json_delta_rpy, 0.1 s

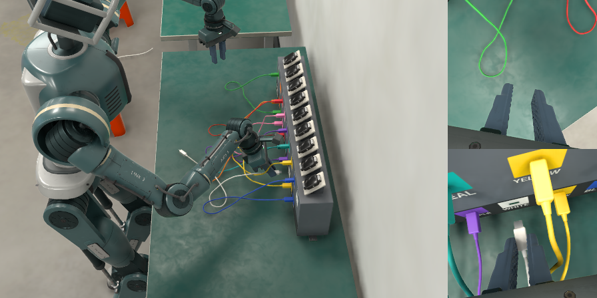R 560 -28 48, 47 0 -88, 0 -100 0, 13. L 411 374 178, 5 -7 -100, -82 -58 0, 24. Base. Camera 408 -1256 1427, 0 69 -72, 100 -3 -2

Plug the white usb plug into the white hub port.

{"right": {"position": {"x": 6.5, "y": -0.5, "z": -0.2}, "grip": 0.00}}
